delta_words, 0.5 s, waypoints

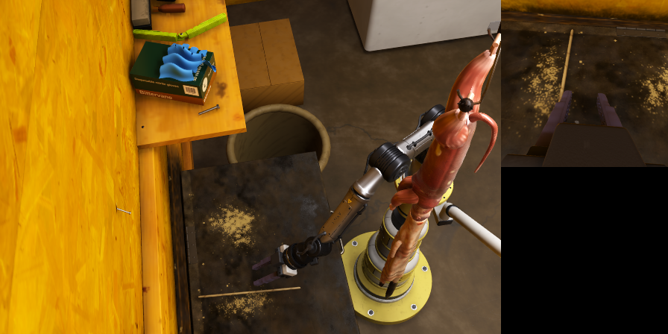R -69 1479 541, -70 71 -5, -8 0 100, 37. Camera 1516, -5 85 52, 100 6 0

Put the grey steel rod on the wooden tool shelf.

R left 7 down 6 near 41 tipaway 0
